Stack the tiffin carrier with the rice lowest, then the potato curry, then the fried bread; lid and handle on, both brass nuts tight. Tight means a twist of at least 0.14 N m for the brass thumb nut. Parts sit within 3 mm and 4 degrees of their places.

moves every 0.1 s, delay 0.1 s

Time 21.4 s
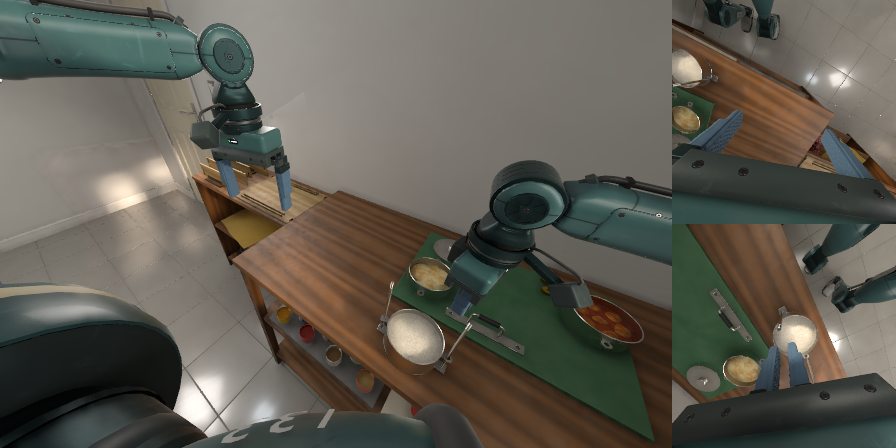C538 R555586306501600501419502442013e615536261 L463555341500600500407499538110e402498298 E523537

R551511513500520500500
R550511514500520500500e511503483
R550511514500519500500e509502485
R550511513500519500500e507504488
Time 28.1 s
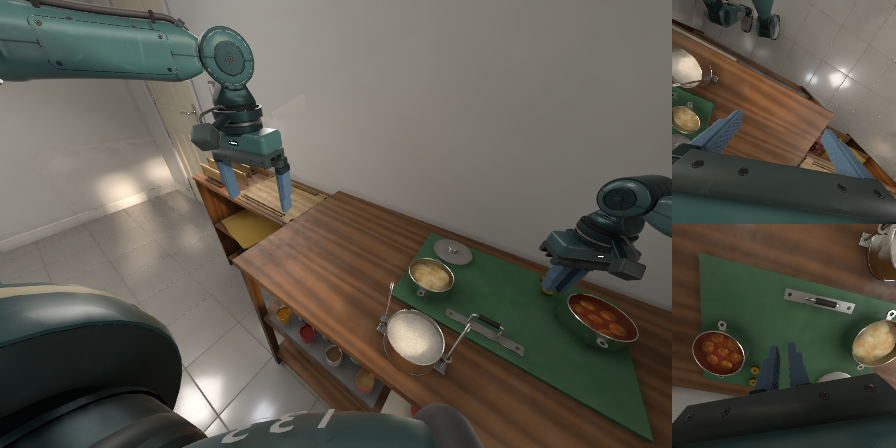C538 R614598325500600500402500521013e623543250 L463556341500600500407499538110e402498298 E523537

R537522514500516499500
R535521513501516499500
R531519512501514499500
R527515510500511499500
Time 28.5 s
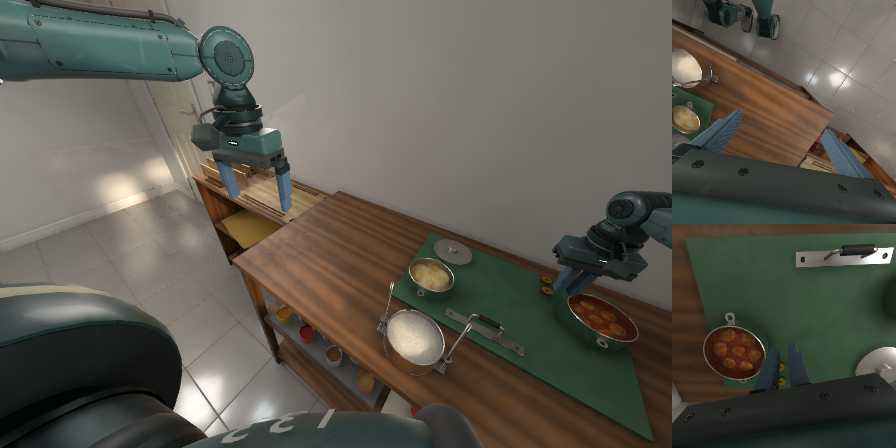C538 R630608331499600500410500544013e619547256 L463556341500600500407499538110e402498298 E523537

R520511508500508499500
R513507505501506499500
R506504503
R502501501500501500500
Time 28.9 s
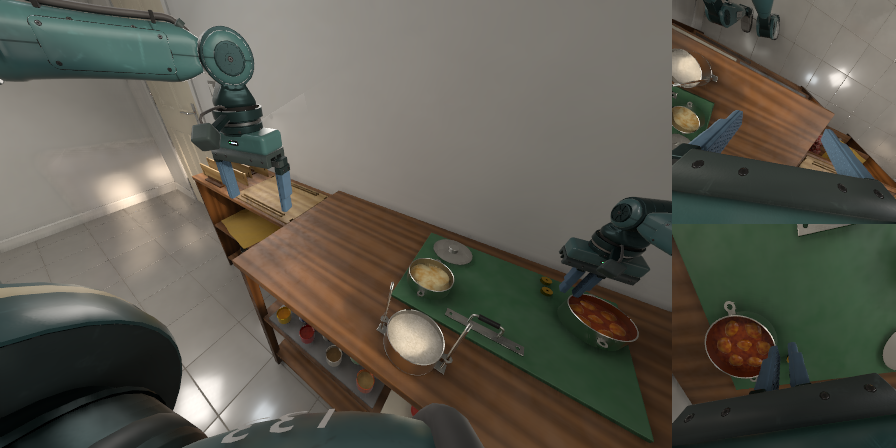C538 R638612333500600500416500554013e613550263 L463556341500600500407499538110e402498298 E523537

hold
hold
hold
hold
hold
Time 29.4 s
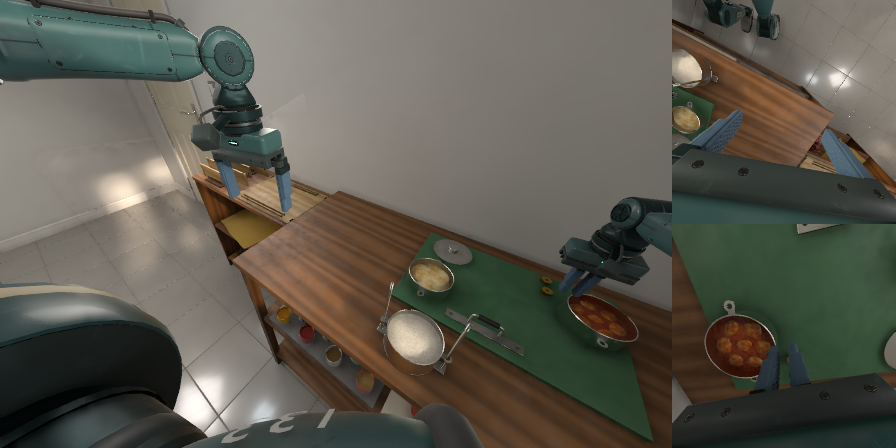C538 R638612334500600500416500554013e612550264 L463556341499600500407499538110e402498298 E523537

R506508499500502500500
R510515497500504500500
R509519496500504500500
R507518498
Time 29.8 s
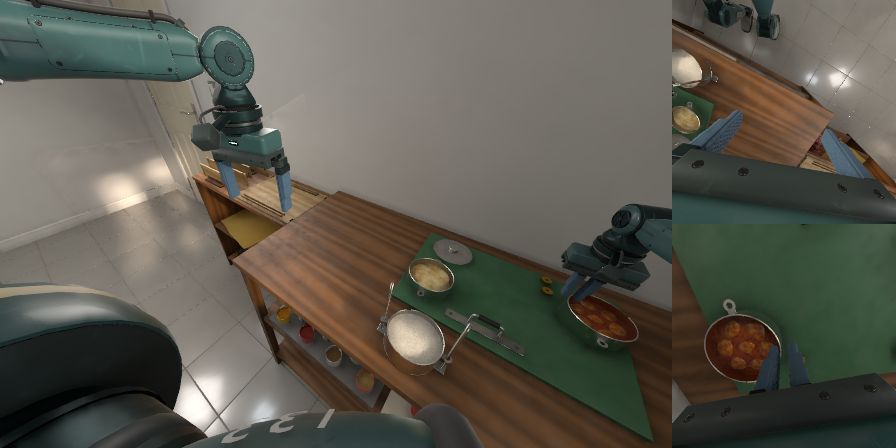C538 R641617333500600500418500558013e611552265 L463556341499600500407499538110e402498298 E523537

R504517499500501499500
R501514500
R500509500
hold
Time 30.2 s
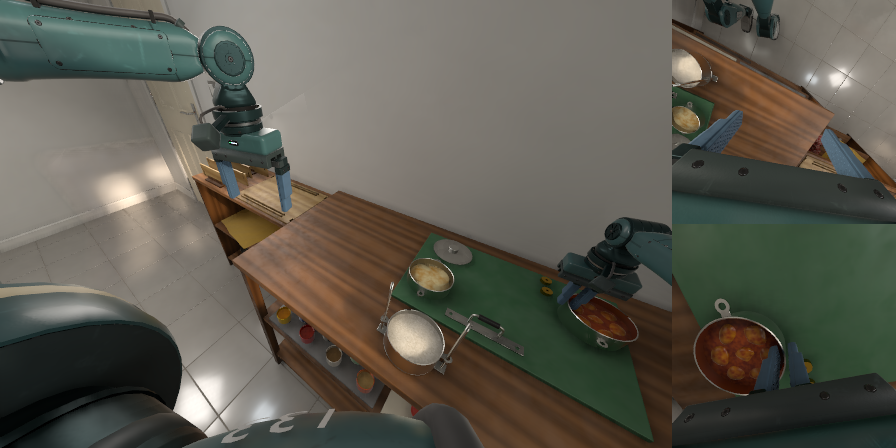C538 R642624332500600500419500559013e608556267 L463556341499600500407499538110e402498298 E523537

hold
hold
R500500500500500500487
hold
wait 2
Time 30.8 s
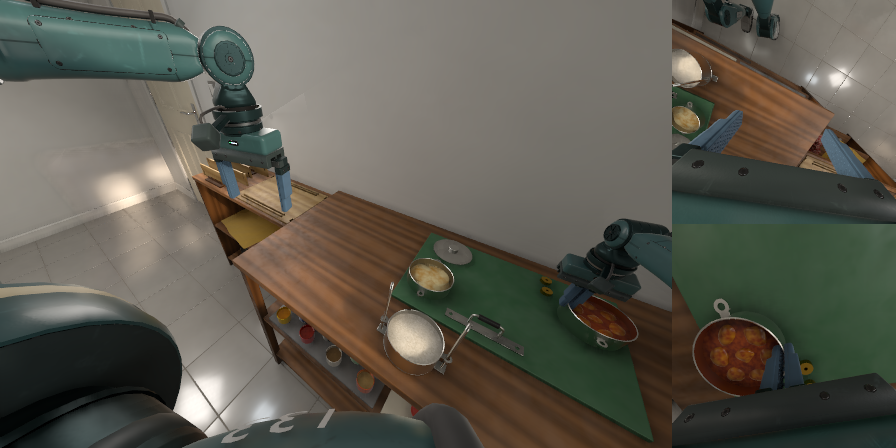C538 R642624333500600500419500559004e607556267 L463556341500600500407499538110e402498298 E523537

hold
R500500500500500500500
hold
hold
R500490500
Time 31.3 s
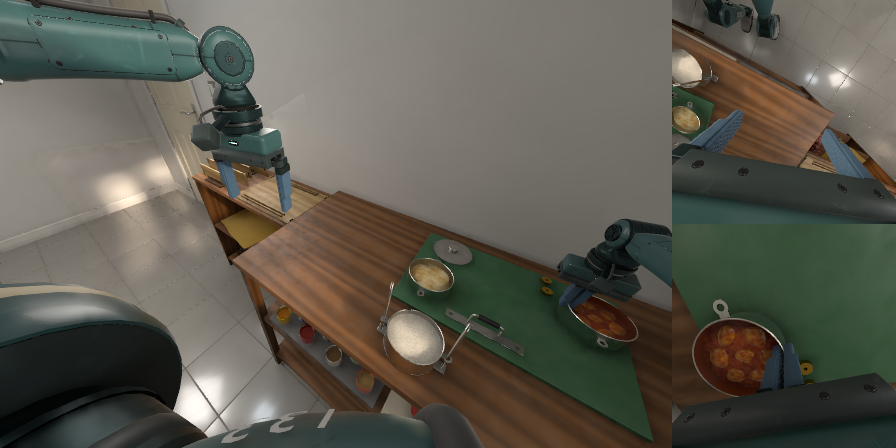C538 R642624333500600500419500559004e607556267 L463556341500600500407499538110e402498298 E523537

R499480500
R496469499500499500500e515482487
R488464497500496500500e520478482
R477466493500490499500
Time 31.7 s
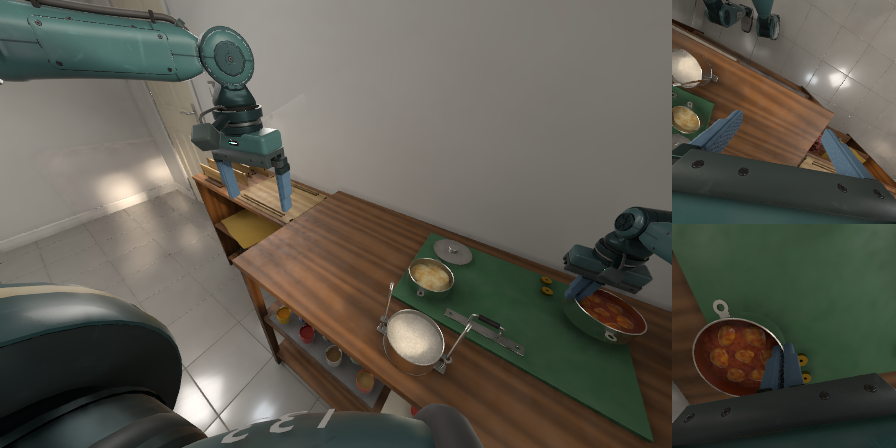C538 R641615332499600501418499558004e611552264 L463556341499600500407499538110e402498298 E523537

R466472490500484500500
R460475488499482500500
R457475488499482500500
R456476488500481500500
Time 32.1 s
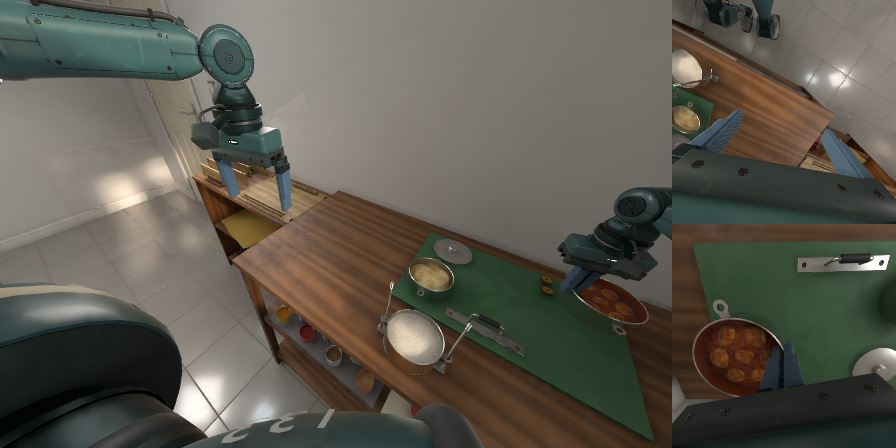C538 R625602327500600501407500537004e621545253 L463555341499600500407499538110e402498298 E523537

R457476488500481500500
R457476488499482500500
R457476488499482500500
R457476488500481500500e500487499
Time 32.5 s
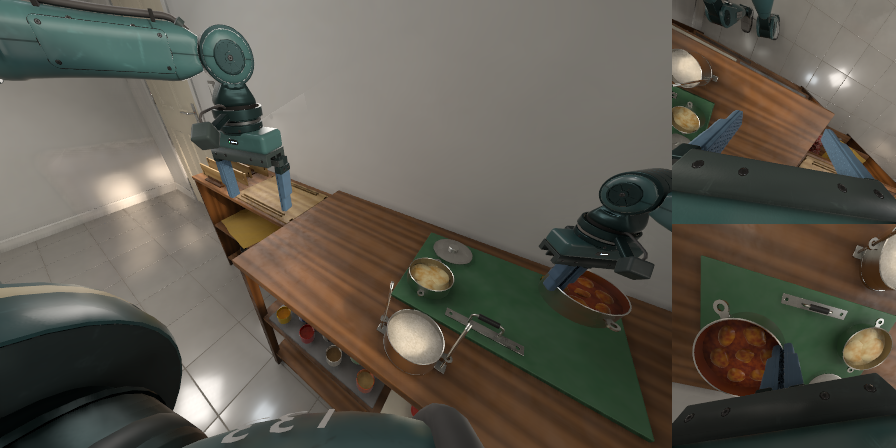C538 R607592322500600500401500510004e623541248 L463555341499600500407499538110e402498298 E523537

R457476488500481500500
R456477488500481500500
R456478489500481500500
R456480489500482500500
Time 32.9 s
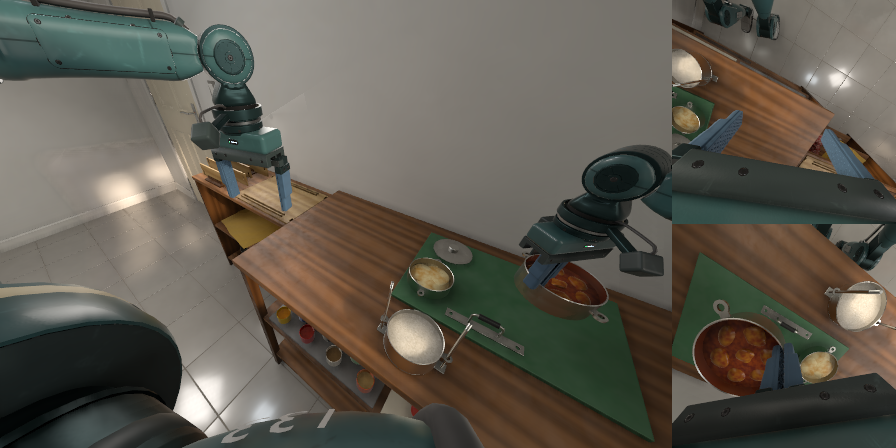C538 R588583316499600500402499481004e623537249 L463555341499600500407499538110e402498298 E523537

R455483488500482500500
R454487487500481500500
R454490487500481499500
R454493487500482499500e485493520
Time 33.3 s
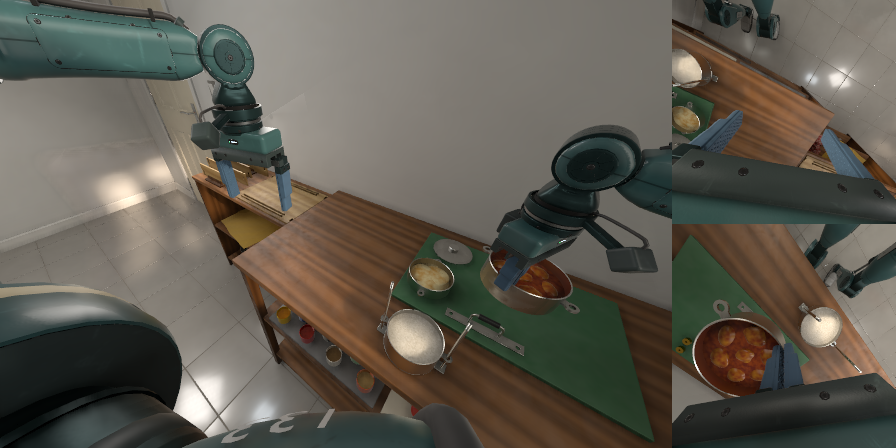C538 R568577310499600500411499454004e619534254 L463555341499600500407499538110e402498298 E523537

R453496487501482500500e484494520
R452498486501482500500e481493521
R453499486500482500500
R459500488500484500500
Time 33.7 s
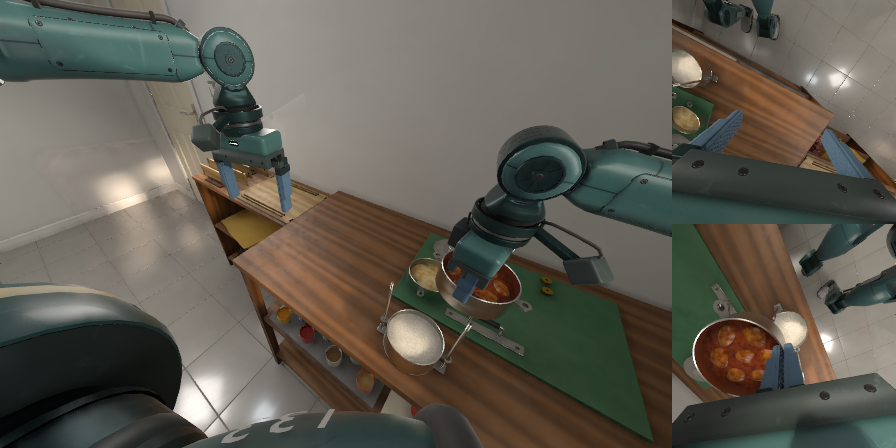C538 R547576303500600500427500432004e612532263 L463556341499600500407499538110e402498298 E523537

R466503490500487500500
R478507494501492500500
R489510497501496500500
R497506499
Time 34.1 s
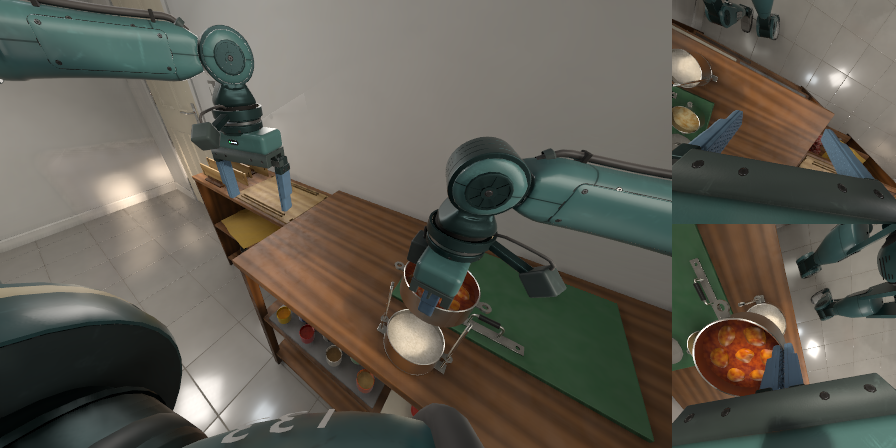C538 R534579300499600500440499420004e604532271 L463555341500600500407499538110e402498298 E523537

R500501500
R500499500501500499500
hold
hold
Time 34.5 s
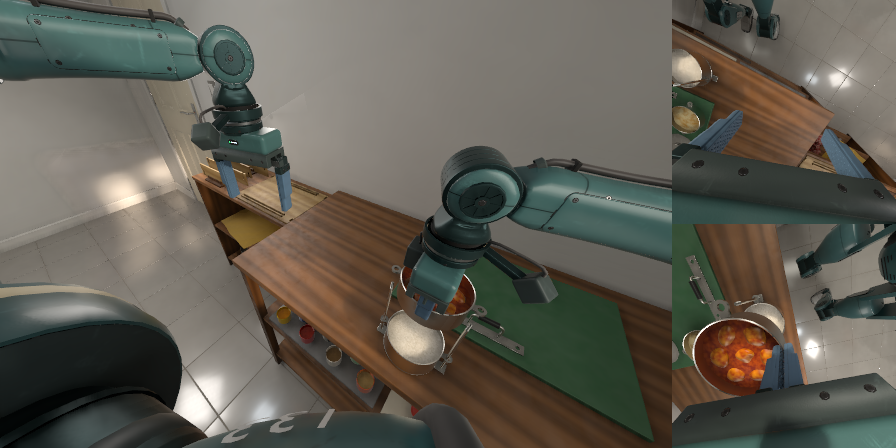C538 R534580299499600500440500420004e603533272 L463555341499600500407499538110e402498298 E523537

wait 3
R500505501501500499500
R500513501
R500517500501501499500
R501516500502501499500
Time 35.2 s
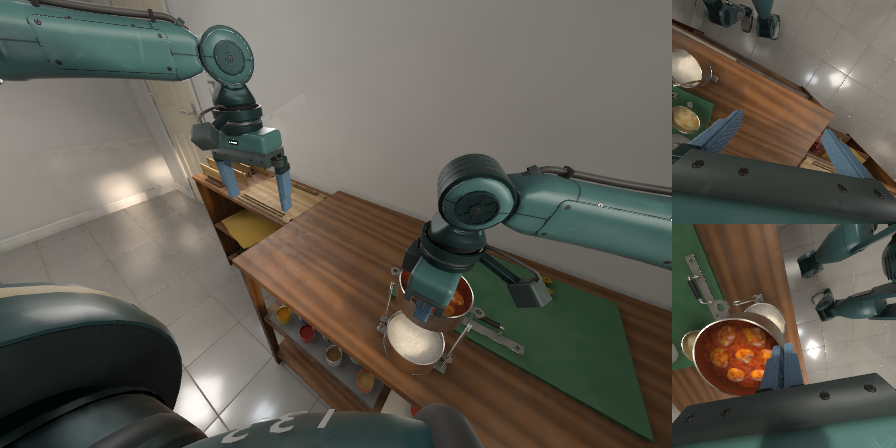C538 R534583300500600500440500420004e603535272 L463555341500600500407499538110e402498298 E523537

R500512500
R500509500
R500506500
R500505500
